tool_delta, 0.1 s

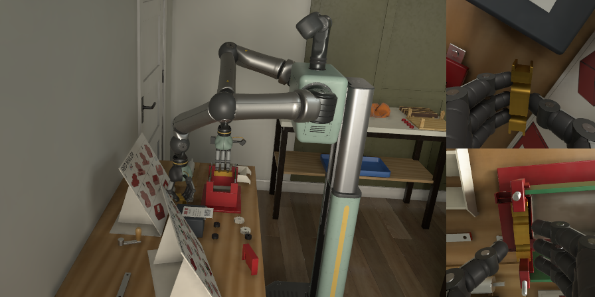R 42 782 1880, 1 100 4, -3 5 -100, 27, tips 0 -23 145, 23 21 146, 0 22 147, -23 21 147. L -124 840 1649, 4 100 2, -92 4 -39, 12, tips 0 15 142, 23 -15 145, 0 -15 146, -23 -15 146. Base. Camera 909, 2 35 94, 100 -6 0

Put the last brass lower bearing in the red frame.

R500500500500500500499t500501500i500501500m500500500r500500500 L500474452500499470488t500471482i500519492m500518492r500518492 B500500500
